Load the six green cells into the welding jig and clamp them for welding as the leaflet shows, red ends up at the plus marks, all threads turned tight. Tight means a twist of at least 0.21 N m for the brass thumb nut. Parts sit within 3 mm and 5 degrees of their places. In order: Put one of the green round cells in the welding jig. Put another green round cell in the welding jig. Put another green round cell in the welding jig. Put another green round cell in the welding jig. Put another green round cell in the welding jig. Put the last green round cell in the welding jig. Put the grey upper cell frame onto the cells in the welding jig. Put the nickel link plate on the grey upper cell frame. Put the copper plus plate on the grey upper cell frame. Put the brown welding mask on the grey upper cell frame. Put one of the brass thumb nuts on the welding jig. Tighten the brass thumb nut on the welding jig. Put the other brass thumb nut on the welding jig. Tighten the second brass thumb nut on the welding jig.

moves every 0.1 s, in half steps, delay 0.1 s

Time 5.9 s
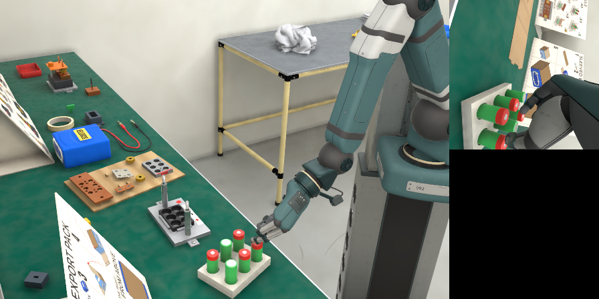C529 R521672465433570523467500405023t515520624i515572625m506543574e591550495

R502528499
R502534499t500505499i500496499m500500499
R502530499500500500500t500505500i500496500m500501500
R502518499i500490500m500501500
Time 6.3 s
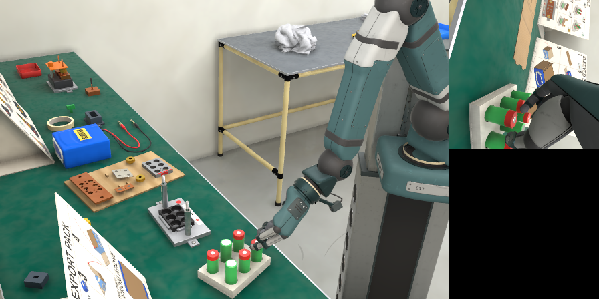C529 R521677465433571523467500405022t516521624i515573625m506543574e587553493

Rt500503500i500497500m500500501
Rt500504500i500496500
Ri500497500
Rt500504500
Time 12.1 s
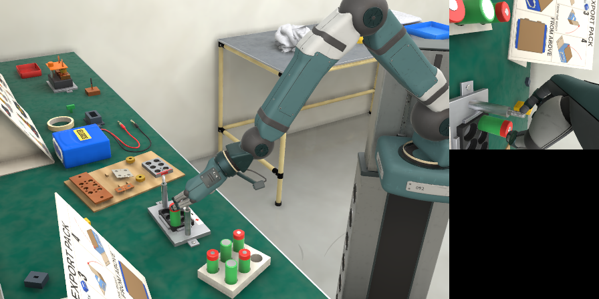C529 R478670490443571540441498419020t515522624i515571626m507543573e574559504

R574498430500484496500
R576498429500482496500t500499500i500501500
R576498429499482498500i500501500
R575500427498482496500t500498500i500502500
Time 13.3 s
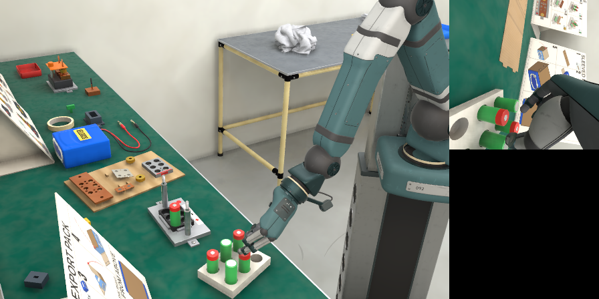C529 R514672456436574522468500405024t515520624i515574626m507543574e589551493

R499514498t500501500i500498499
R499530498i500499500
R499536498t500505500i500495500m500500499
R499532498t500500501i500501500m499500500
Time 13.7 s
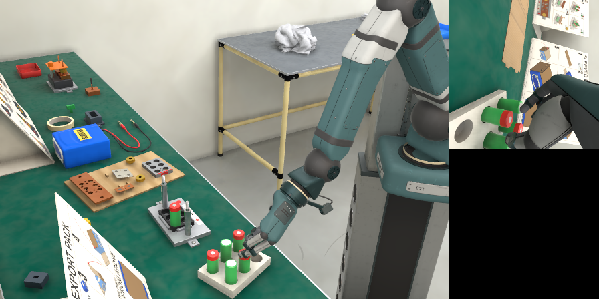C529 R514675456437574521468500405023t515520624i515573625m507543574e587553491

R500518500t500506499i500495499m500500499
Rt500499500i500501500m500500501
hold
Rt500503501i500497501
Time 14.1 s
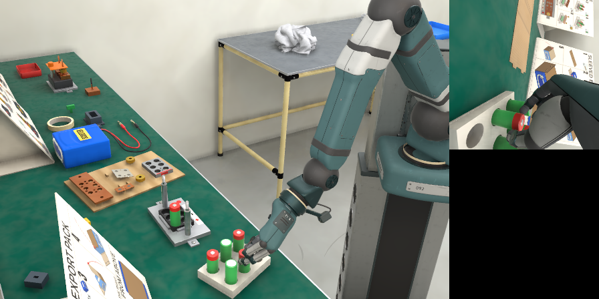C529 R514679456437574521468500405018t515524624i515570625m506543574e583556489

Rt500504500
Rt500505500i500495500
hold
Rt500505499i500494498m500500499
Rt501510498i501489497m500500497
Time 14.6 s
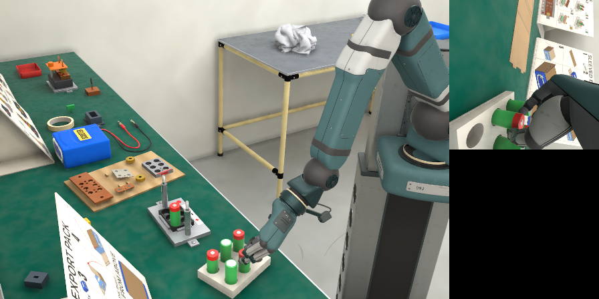C529 R514679456437574521468500405013t515527624i516567626m507543575e583556489

Rt501515496i502484496
Rt501515496i502486496m500500497
Rt501516496i502486496m500500497
Rm500500497
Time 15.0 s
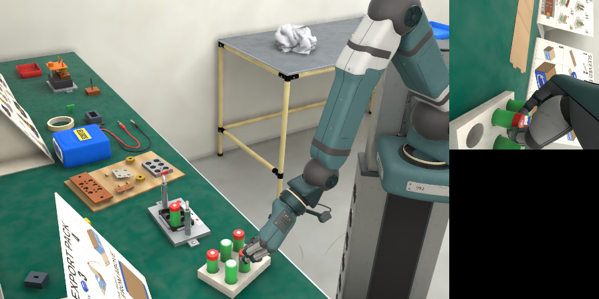C529 R514679456437574521468500405010t515528624i515564625m507543572e583556489

Rm500500497
Rm500500497
hold
R500496500t502514496i502487496m500500497
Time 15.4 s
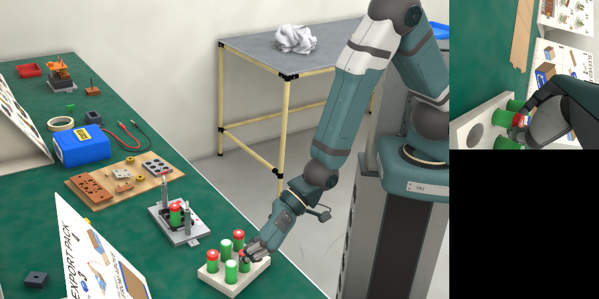C529 R514679456437574521468500405010t515529624i515564625m507544567e583556489

R500482500
R500462500t501513496m500500497
R500438500m500501498
R500420500t501514496
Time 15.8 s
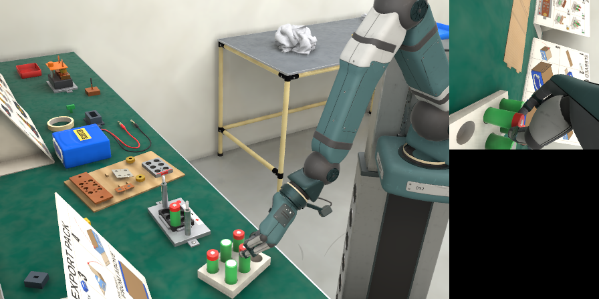C529 R514673456437574521468500405010t515529624i516564625m507544564e586554491

R499414503t501515496m500501499
R495414507500502500500i502486496
R476424524500508500500
R457438543500514500500
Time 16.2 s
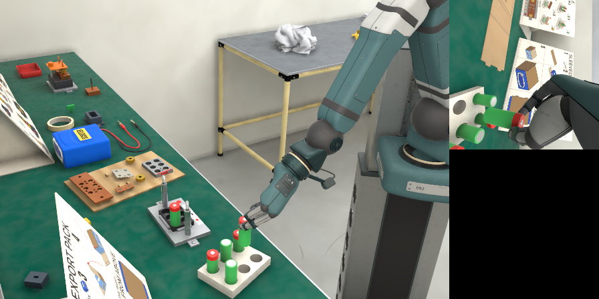C529 R513655457437574522467500406011t515529624i516564625m507545563e600545499

R440462558500518500500
R431486570500520500500
R425498577502520499500
R424500580500520500500
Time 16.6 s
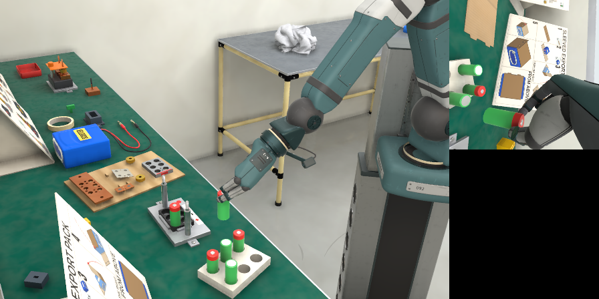C529 R500649470441575530454500411011t515529624i516564625m507545563e601544504

R427500581501520502500
R424500580501520502500
R424500580500518500500
R424500580501518502500t501514496i501487496
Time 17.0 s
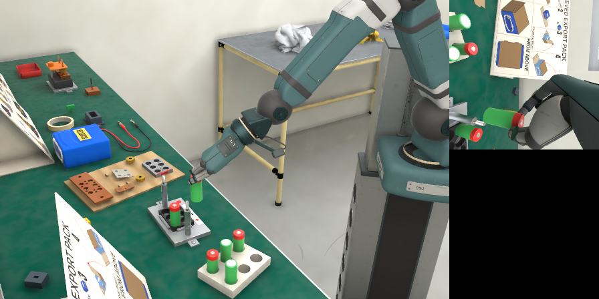C529 R485648486446575539442500419011t515529624i516564625m507545563e592547506

R428504578501516502500
R431512575501516502500
R442538562500512500500
R459562546501508502500
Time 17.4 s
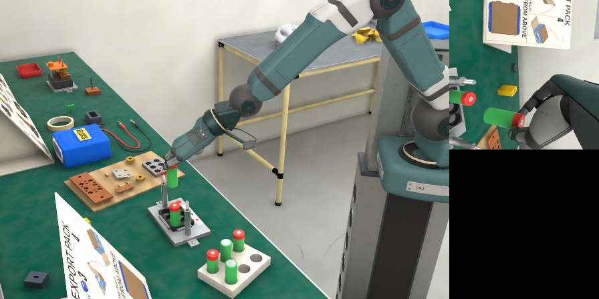C529 R469650503451575545433500426011t515529624i515564625m507545563e582552509

R478578527501504502500t501513496
R492580511
R499568503i502488496
R500550500t501514496i502487496
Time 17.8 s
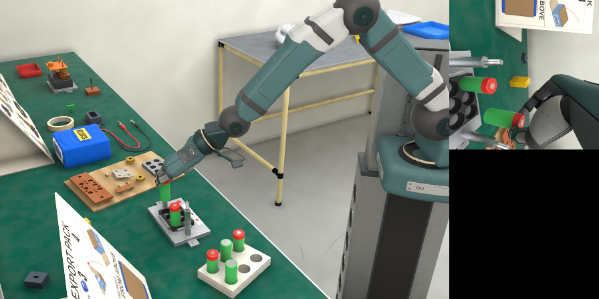C529 R465667508452574547430500428011t515529624i515564625m507545563e571561511

R502526499
Rt501515496i502486496
hold
hold
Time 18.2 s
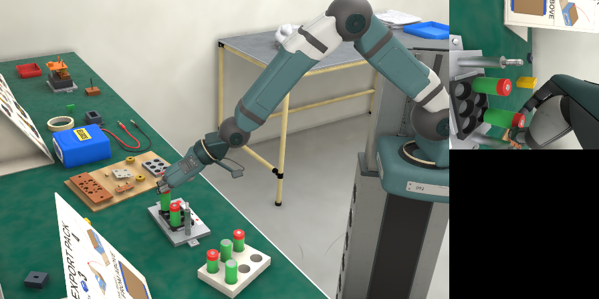C529 R465671508452574547430500428011t515529624i515564625m507545563e567564510

R500508500
R500514500
R500514500
R501514502
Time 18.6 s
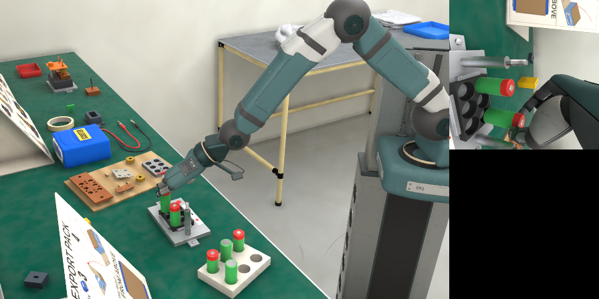C529 R465673507452574547430500428011t515529624i515564625m507545563e567565510

R501516502
R500516500
hold
R500502500499500498500
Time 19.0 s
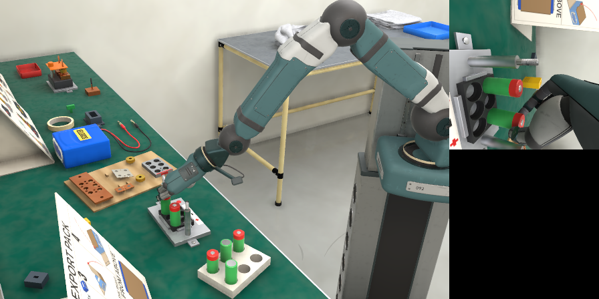C529 R465677508452574547430500428011t515529624i515564625m507545563e565567510

hold
R500500500500500500500
Rt501511497i502489497
Rt500504499i500496499
Rt500499500i500501500
Rt500497500i500503500
Rt500495500i500505500
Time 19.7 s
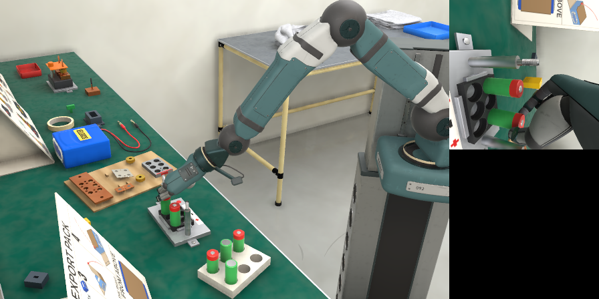C529 R465677508452575547430500428012t515528624i515565625m507545563e565567510

hold
Rm500499502
Rm500499506
R500498500m500498507
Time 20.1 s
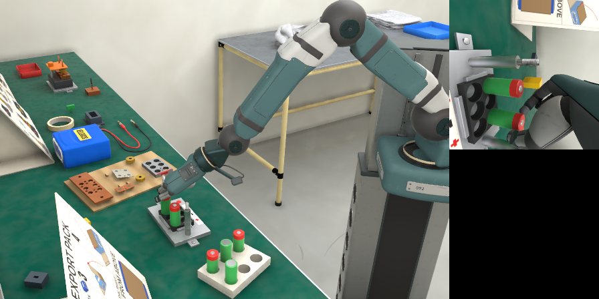C529 R465677508452575547430500428019t515523624i515570625m507545563e565567510

R500482500m500499507
R502464499m499500506
R511446494491506500500m499500502
R519442488481512499500i500501500m500501502
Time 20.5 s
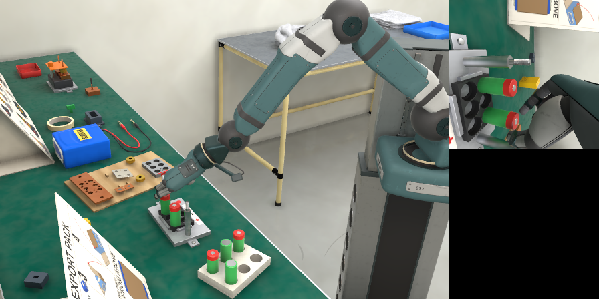C529 R465673508452574546430500428018t515523624i515570625m507543572e567565510

R523456484474516498500
R527478482471520497500m500501502
R528492481470520498500
R528496481470520498500t500499500
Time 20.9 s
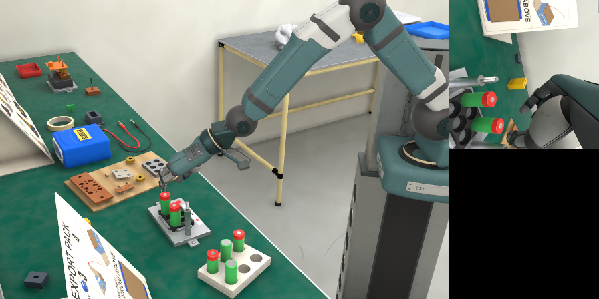C529 R470664504458583538422489438020t515523624i515572625m507543574e574558510

R530498480470520498500
R530498480470520498500t501499500
R528500481470520498500
R528500481469520496500
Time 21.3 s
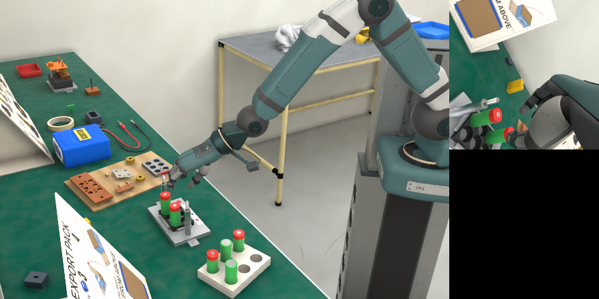C529 R477664499464590524414477454020t515522624i515572625m506544574e578555509

R528498481470520495500
R530498480471518497500t500499500i500501500
R530500480470518498500
R530500480469520496500
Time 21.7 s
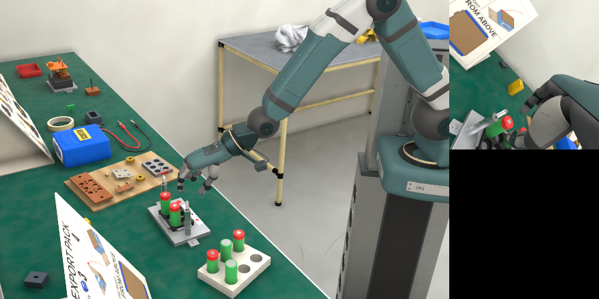C529 R484664494469595507408471474021t515522624i515572625m506544574e581553509

R528500481469520496500
R529500483469518496500t500499500
R531502482470518495500
R530500480470518495500
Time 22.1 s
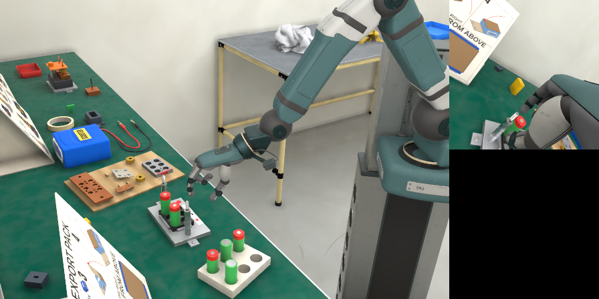C529 R490664490471595489405470495022t515521624i515573625m506544574e584551508

R530500480469518496500
R532502479469518496500i500501500
R532504479469518493500
R530502480469518493500t500499500
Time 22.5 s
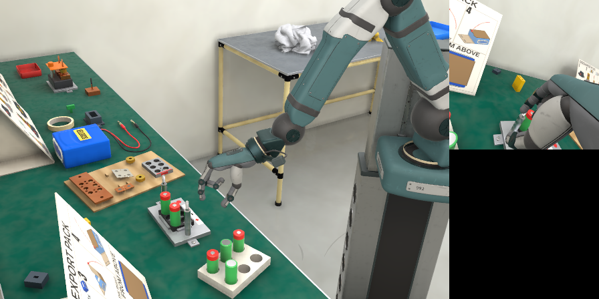C529 R497664485471591471405474515023t515521624i515573625m506544574e586550507

R530500480468518494500
R532502479468518494500
R532504479469516493500
R532504479469516493500
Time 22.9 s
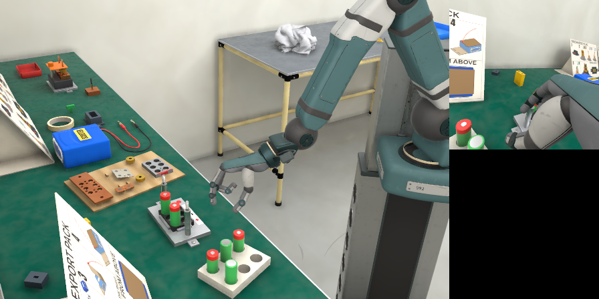C529 R504664480470583454407484533024t515520624i515574625m506544574e588549506

R532512479469516493500
R530526480469514493500
R519536485480510497500
R508538494
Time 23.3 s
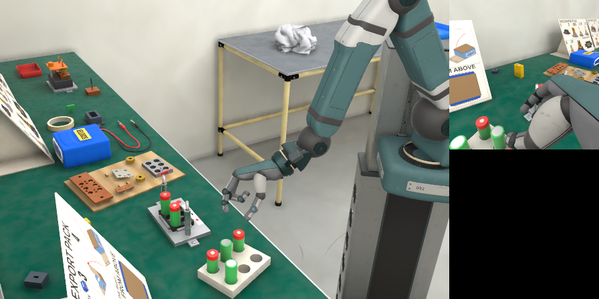C529 R510666475467572440411498546024t515520624i515574625m506544574e587550504

R502526499
R500508500500500500500
hold
hold
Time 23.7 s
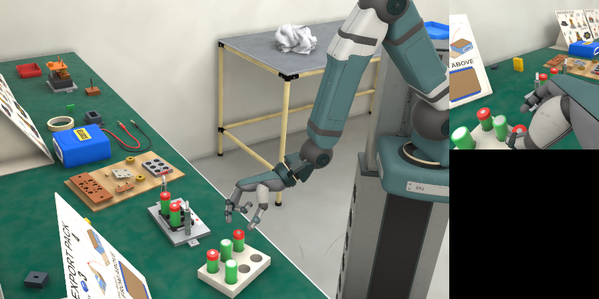C529 R511672474466571438412500547024t515520624i515574625m506544574e582553503

R500514500t500501500i500499500
R500528500
R499534498t500505499i500495499m500500499
R500532500t500500501i500499500m500499500
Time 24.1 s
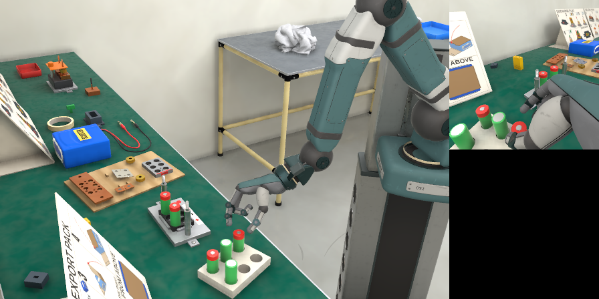C529 R511674474466571438412500547023t515520624i515573625m506544574e579555502

R503520501t500504500i500496500m500500499
Rt500499501i500502501m500500501
R500500500t500499500i500501500
Rt500504500i500495500
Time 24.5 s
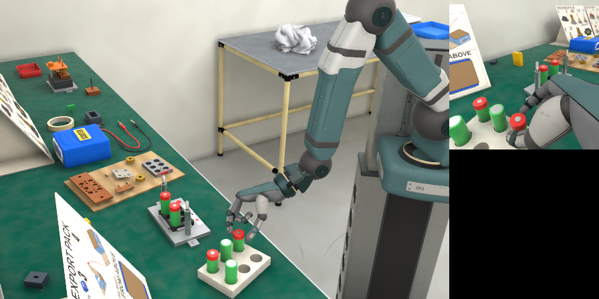C529 R511679474466571438412500547019t515523624i515571626m506543574e575559501

Rt500505500i500494500
hold
Rt500505500i500495500
Rt500503499i500496499m500500499
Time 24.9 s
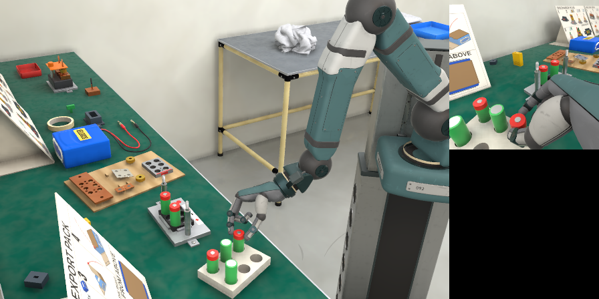C529 R511679474466571438412500547013t515527625i515567626m506543575e575559501

Rt501508498i501490497m500500497
Rt501514496i502486495
Rt501515496i502486496m500500497
Rt501516496i502486496m500500497
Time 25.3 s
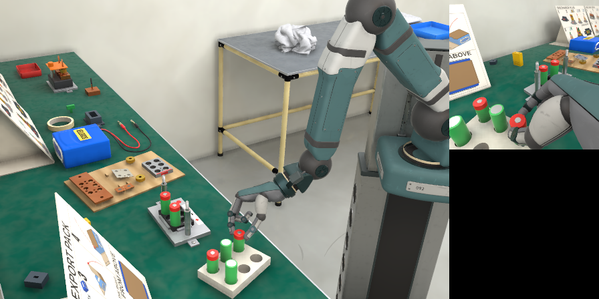C529 R511679474466571438412500547011t515528624i516564625m506544572e575559501

Rm500500497
Rm500500497
Rm500500497
Rt501514496m500500497
R500496500t501513496i502487496m500500497
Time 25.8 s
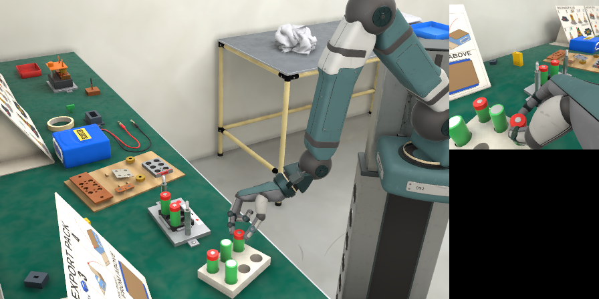C529 R511679474466571438412500547010t515529624i515564625m506544568e575559501

R500482500t501512496m500500497
R497466504i502488497m500500497
R478458523500506500500m500501498
R456458545500512500500t502514496i502486496
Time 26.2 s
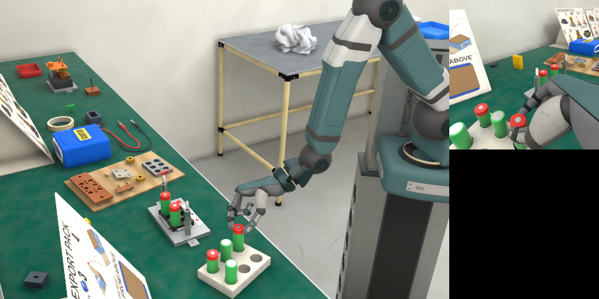C529 R510674475466571438412500548010t515529624i516564625m507544564e579556502

R438470562499516498500i502485495m500501499
R431484570500518500500
R428492574500518500500
R427494576500518500500
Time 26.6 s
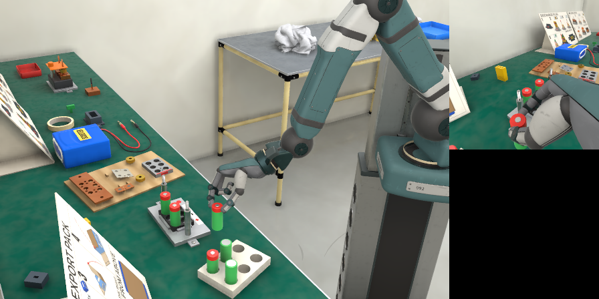C529 R497669488459571442419500558011t515529624i516564625m507545563e580554508

R426492579500516500500
R426492579500516500500
R428494578501516502500
R432498574501514502500
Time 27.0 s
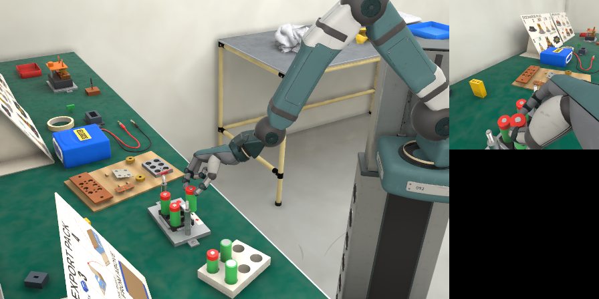C529 R480667504452571448427501568011t515529624i516564625m507545563e576557514

R456514550
R482528525502504499500
R497522511
R500508504
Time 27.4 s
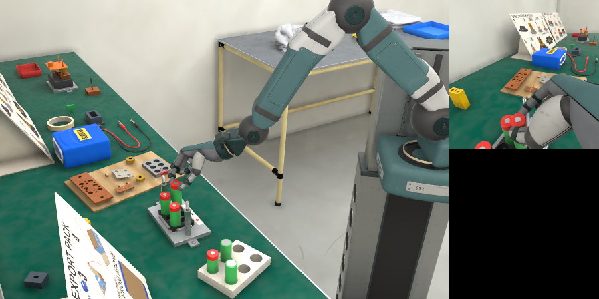C529 R472671512450571451430501572011t515529624i516564625m507545563e570562517

hold
hold
R500506500501500502500
R498514501
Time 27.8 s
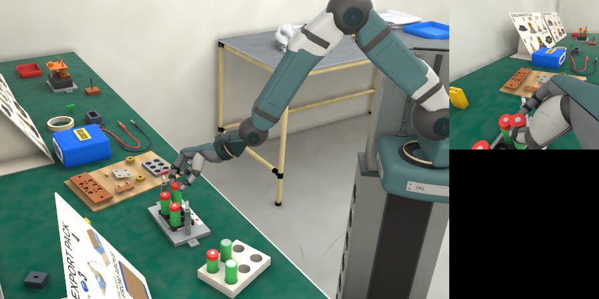C529 R472671513450571451430500572011t515529624i516564625m507545563e569563518

R498516501
R500514500
R500514500
R500516500
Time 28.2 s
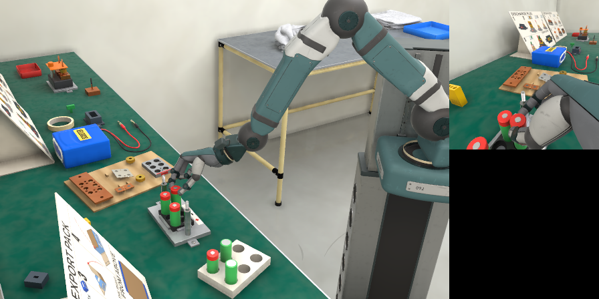C529 R472675513449571451430500572011t515529624i516564625m507545563e567565518

R500512500
hold
hold
Rt501511497i501489497
Rt500504499i500496499
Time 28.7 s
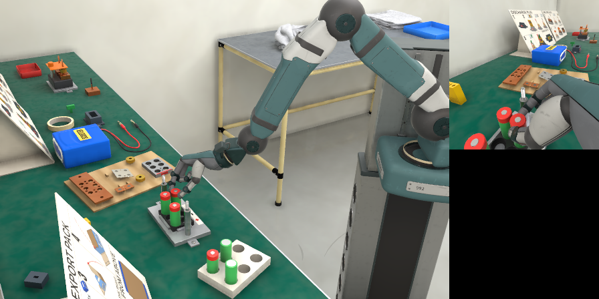C529 R472677513449571451430500572011t516529624i516564625m507545563e565566518

Rt500499500i500501500
Rt500497500i500503500
Rt500496500i500504500
hold
Ri500503500m500499502
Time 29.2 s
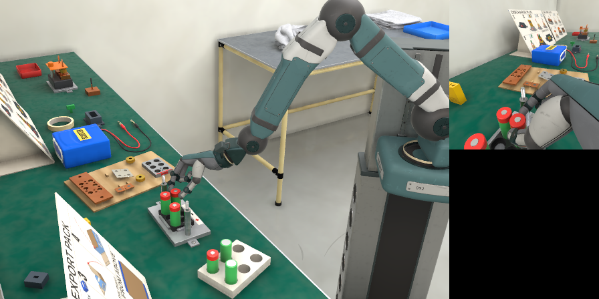C529 R472677513449571451430500572016t515525624i515568625m507545563e565566518

Rm500499506
R500498500t500499500
R500482500i500501500m500500506
R503462496t500498500i500501500m500500506
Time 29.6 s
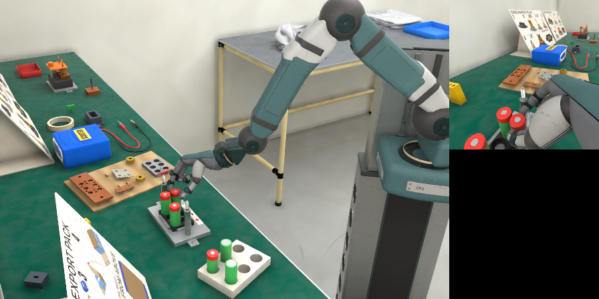C529 R472676513449571451430500572018t515524624i515570625m507544568e565566518

R509444482502496499500
R516436462502492499500i500501500
R527456434504486498500m500500502
R535484412504480495500t500499501i500501500
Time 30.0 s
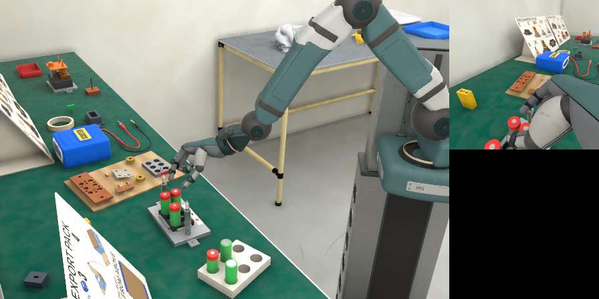C529 R474664507452571449427499569020t515523624i515571625m507544573e573559516

R540498403504478495500
R540498400503478496500t500498500i500501500
R541500397503478496500t500499500
R541500397503476496500t500498500i500501500
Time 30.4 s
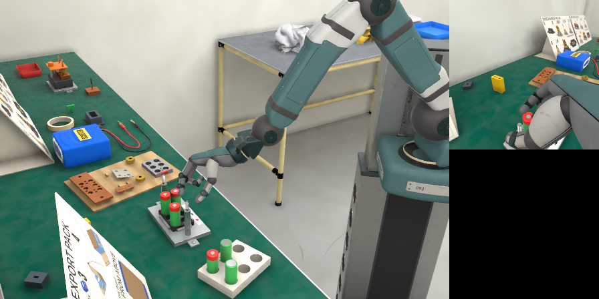C529 R483664487462574445417499556022t515521624i515573625m507544574e578555509

R541500397504476498500t500499500i500501500
R542500399504476498500t500499500i500501500
R540508403504476498500i500501500
R536520414503480496500
